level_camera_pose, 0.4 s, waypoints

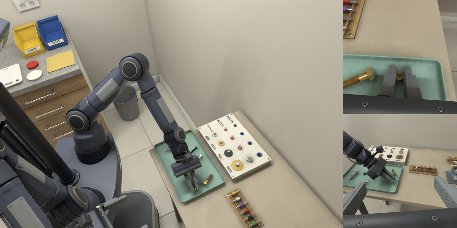R -199 761 292, 76 34 56, 61 -6 -79, 110. L -18 999 479, 28 70 -66, -92 1 -39, 12. Base. Camera 1023, -8 75 66, 99 11 0
R450690323576534556561494421110 L496750370528570434408501461012 B500500500

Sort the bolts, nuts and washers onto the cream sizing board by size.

L504741384535570438412500452000
